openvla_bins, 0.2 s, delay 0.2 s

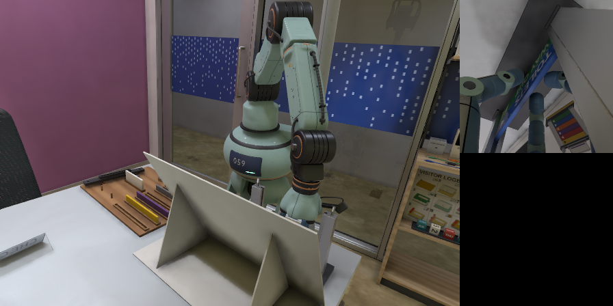R 159 221 680, -7 93 35, -62 23 -75, 25, tips 0 -24 147, 16 10 146, -16 9 146. Base. Camera 491, 7 -94 -34

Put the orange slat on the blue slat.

128 127 128 128 128 128 53 128 128 128 128 128 128 128 128 128 128 128 128
